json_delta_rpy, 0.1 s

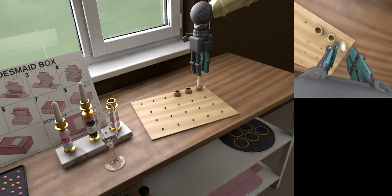R 653 -398 873, -1 0 -100, -27 -96 0, 33. Camera 207 423 1286, 59 -62 -51, -75 -65 -8

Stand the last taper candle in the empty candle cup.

{"arm": {"position": {"x": -0.1, "y": 0.3, "z": -13.7}}}
